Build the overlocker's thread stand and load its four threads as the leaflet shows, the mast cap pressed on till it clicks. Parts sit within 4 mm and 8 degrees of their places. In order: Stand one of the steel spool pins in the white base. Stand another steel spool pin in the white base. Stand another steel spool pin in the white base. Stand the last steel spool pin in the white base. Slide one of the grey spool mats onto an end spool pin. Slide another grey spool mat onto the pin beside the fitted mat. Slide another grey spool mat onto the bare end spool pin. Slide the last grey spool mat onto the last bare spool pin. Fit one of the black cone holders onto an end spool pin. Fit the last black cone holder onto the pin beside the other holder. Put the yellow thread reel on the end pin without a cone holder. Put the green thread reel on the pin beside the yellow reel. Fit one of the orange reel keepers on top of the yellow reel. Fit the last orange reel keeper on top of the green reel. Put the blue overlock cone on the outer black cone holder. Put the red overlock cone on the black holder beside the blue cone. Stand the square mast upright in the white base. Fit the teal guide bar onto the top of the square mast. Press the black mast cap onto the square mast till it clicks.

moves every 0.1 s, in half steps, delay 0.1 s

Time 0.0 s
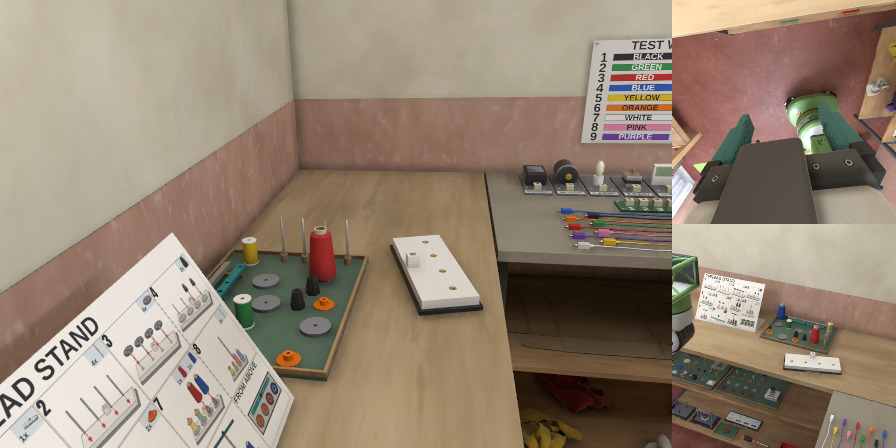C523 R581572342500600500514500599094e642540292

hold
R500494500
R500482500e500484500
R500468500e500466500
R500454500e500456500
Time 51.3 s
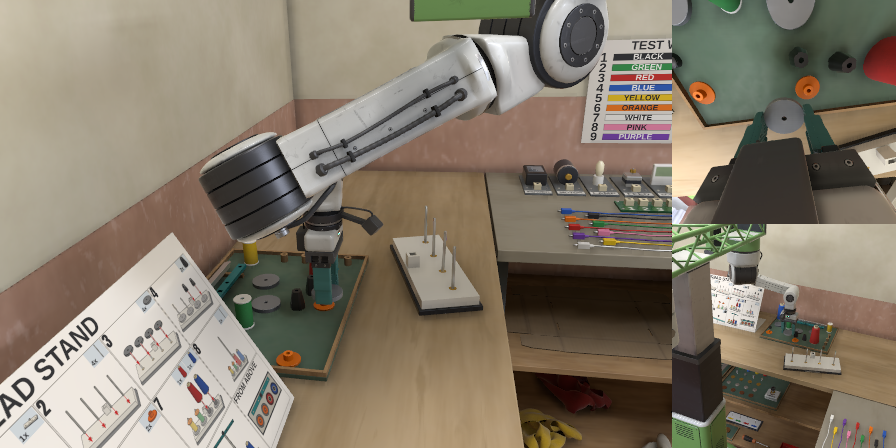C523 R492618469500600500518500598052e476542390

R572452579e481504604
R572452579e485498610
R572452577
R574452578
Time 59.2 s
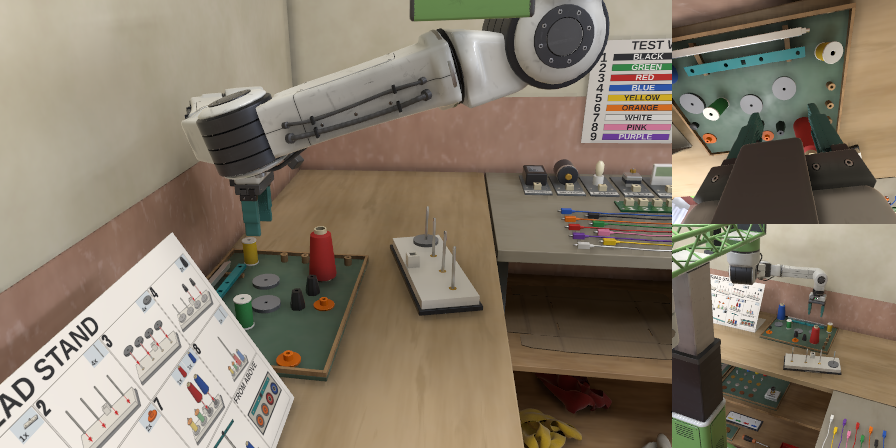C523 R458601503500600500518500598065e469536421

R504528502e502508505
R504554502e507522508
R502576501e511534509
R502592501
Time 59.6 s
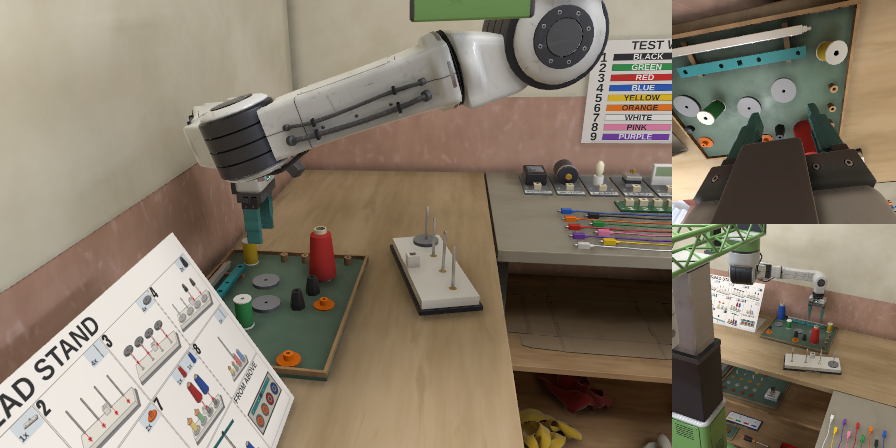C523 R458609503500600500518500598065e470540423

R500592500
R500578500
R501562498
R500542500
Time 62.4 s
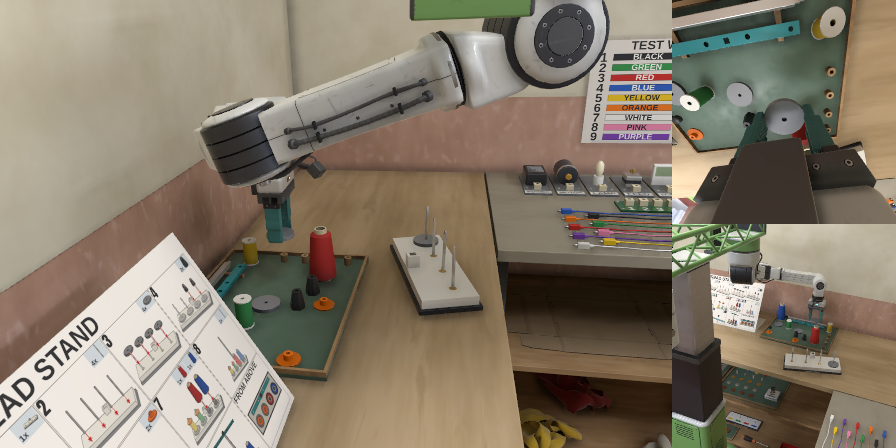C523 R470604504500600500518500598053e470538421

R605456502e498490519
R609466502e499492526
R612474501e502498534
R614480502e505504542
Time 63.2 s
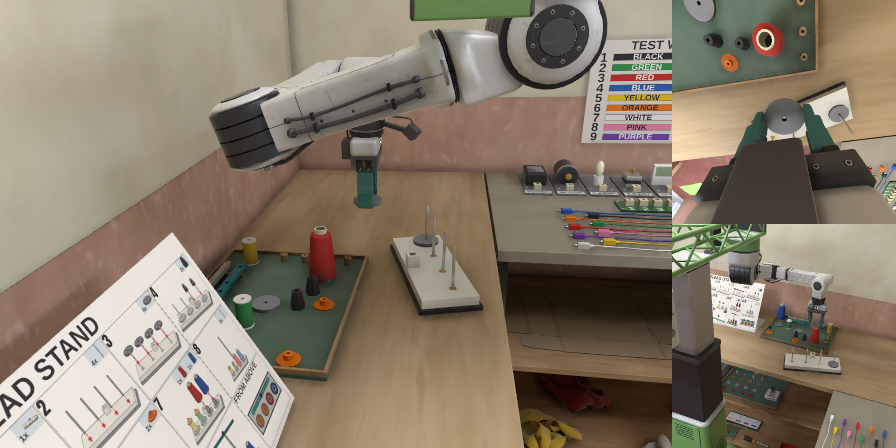C523 R517590504500600500518500598053e472538438

R601492500
R588496501
R572502502
R555508501
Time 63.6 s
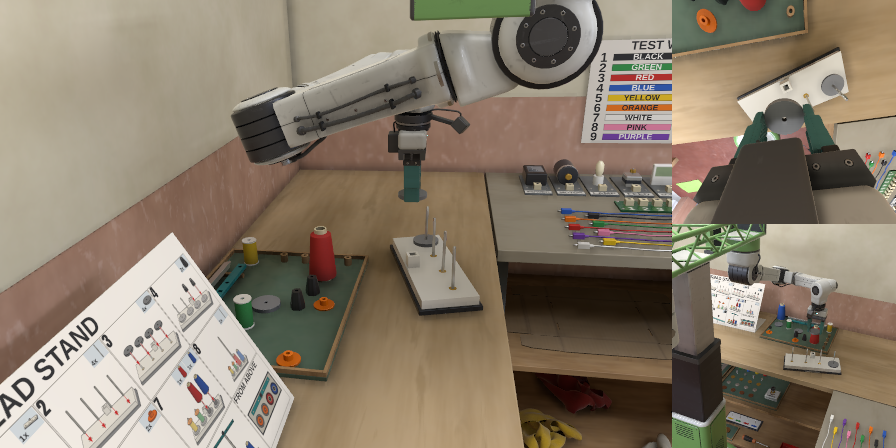C523 R537588505500600500518500598053e477540451

R538514500
R520514500
R508510502
hold
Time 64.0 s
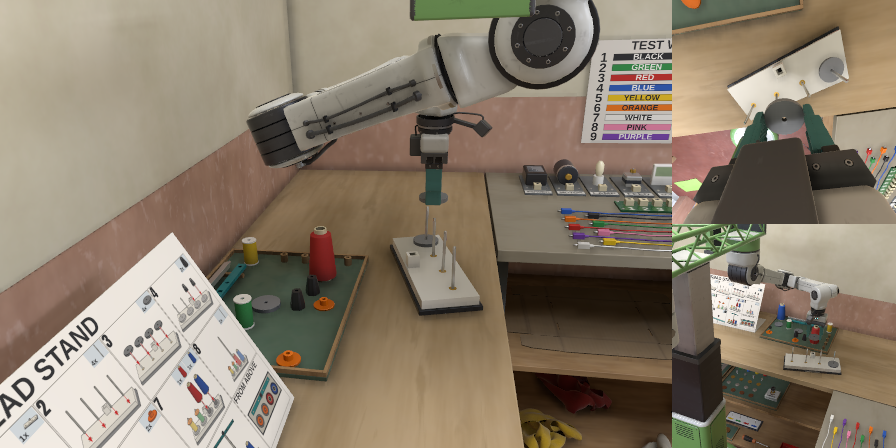C523 R544591505500600500518500598053e479543454

hold
hold
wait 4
R504504511e502494510
R506512525
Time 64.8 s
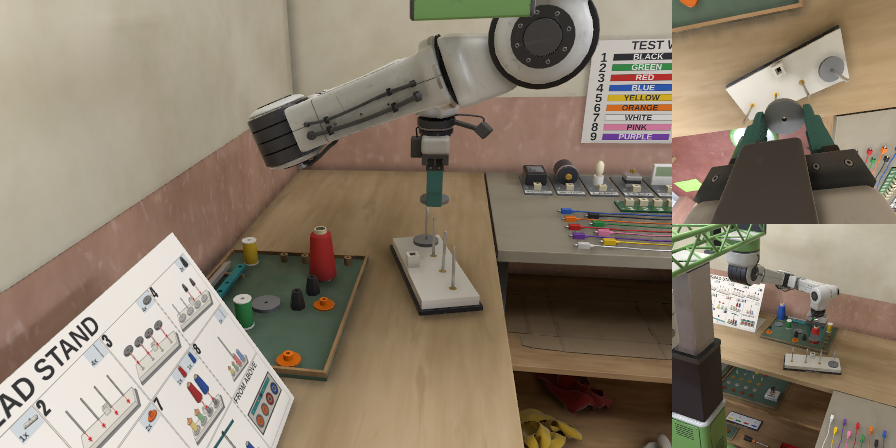C523 R544592506500600500518500598053e480542455

R509528542
R512540552
R509546542
R506546525
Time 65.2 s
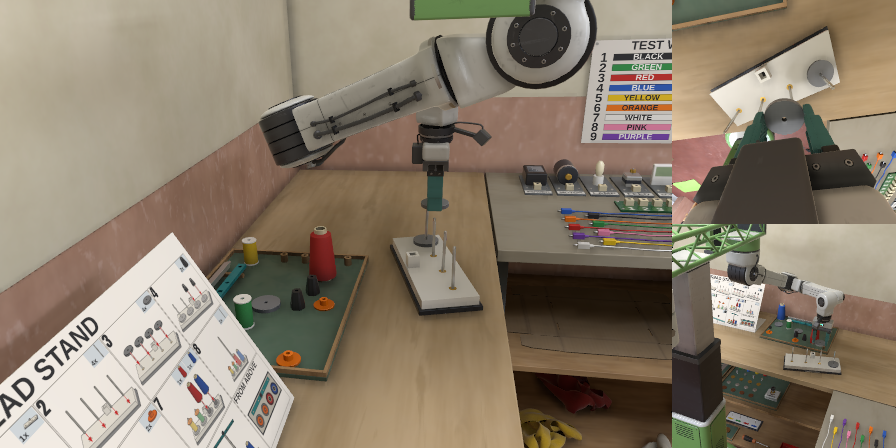C523 R546599515500600499518501598053e484545461

R502536510
R503528503e503508499
R500528500
R500536500
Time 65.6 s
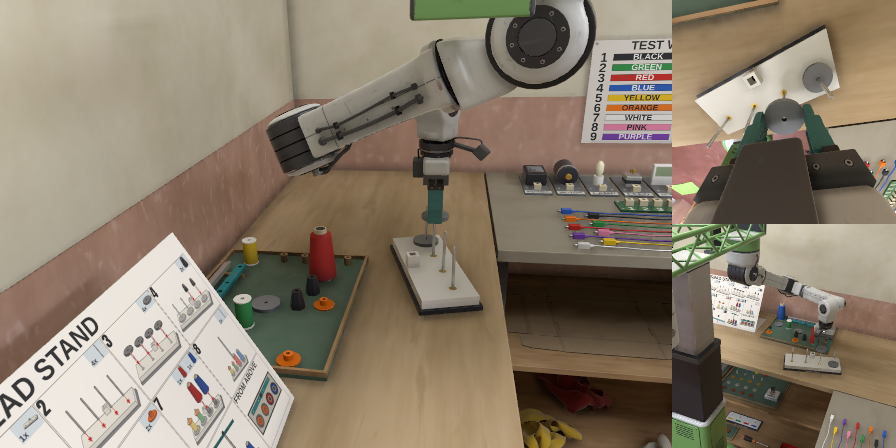C523 R546606516500600500518500598053e485548461

R501554498
R501568498
R501570498e511528490
R500562500e510522493
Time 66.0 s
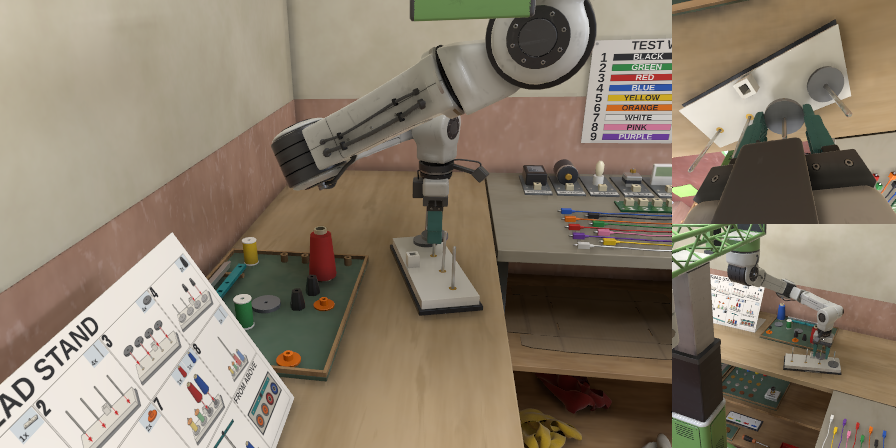C523 R547619516500600500518500598053e487554458

R500544500e509516495
R500528500
R500512500
hold
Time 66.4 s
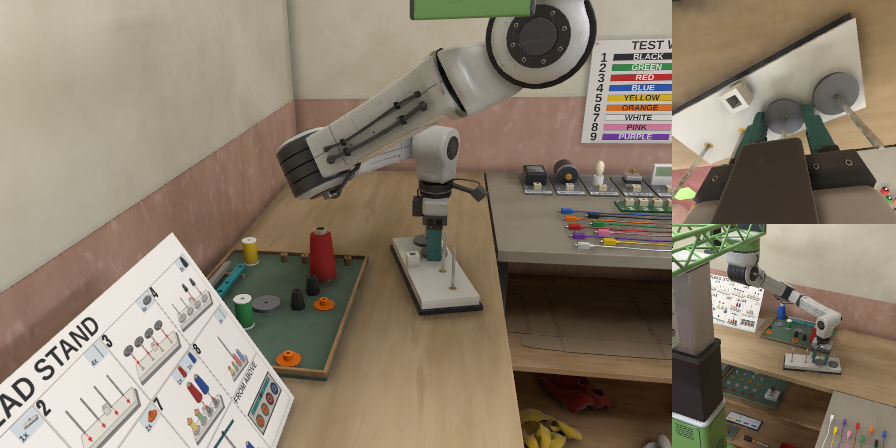C523 R546626516500600500518500598053e489557458

hold
R500500500500500500513
hold
hold
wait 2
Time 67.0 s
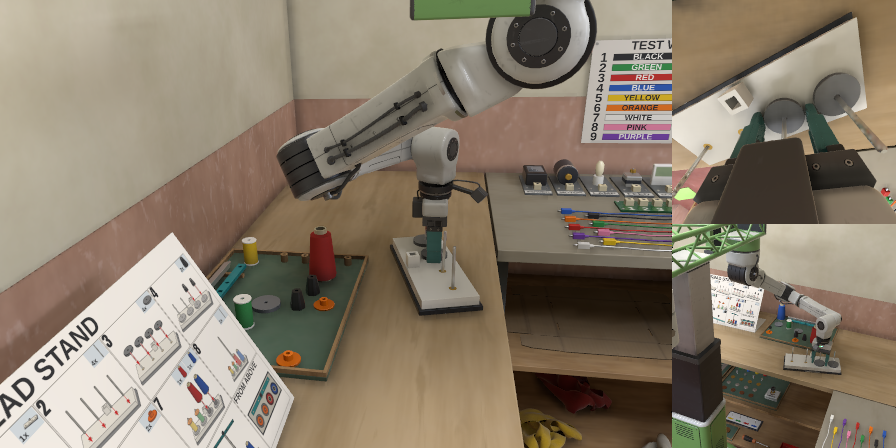C523 R546626516500600500518500598066e489557458

hold
R501498498
R501486498
R498472499500498500500
R486448498500494500500
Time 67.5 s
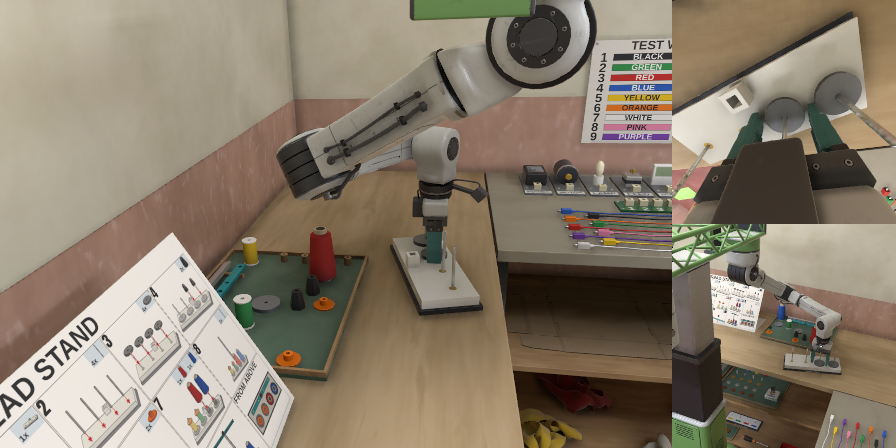C523 R546624516500600500518500598066e488556457

R468432492500490500500e471466487
R441434484500488500500
R416448477500486500500
R401462470500486500500
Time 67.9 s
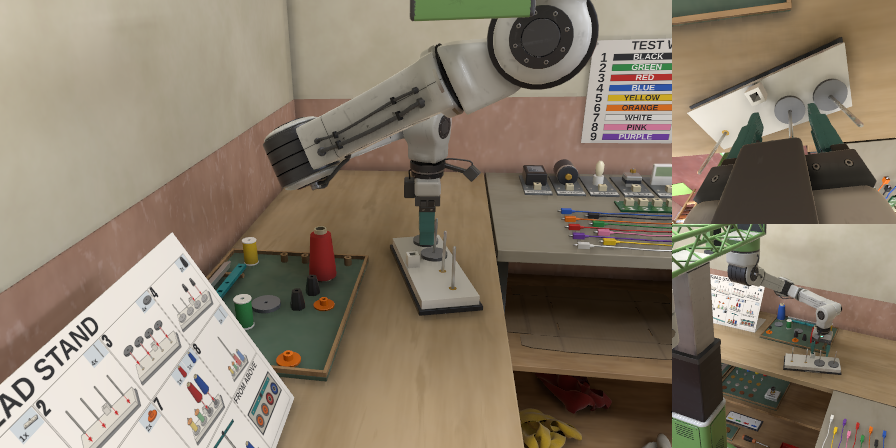C523 R538612513500600500511500599066e481550450

R397472466498486499500e460472420
R398476464498486499500e464470420
R399476460499486502500e470472418
R399476456499488502500e476474418
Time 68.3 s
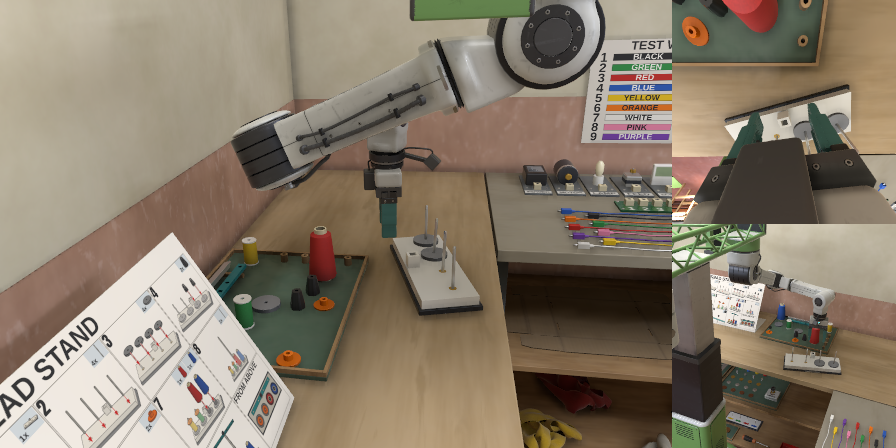C523 R516606506500600500500500600066e473544433

R399476456500490500500e480472418
R399476456500490500500
R402476455500492500500
R403476453499492502500
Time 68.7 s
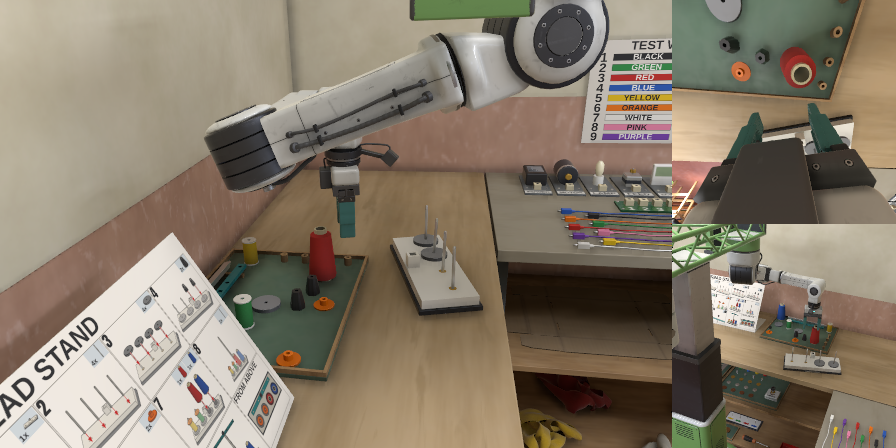C523 R495601497500600500493500600066e470539416

R403478453500492500500e496472437
R404482456500490500500
R407488457500490500500
R421496461499490502500
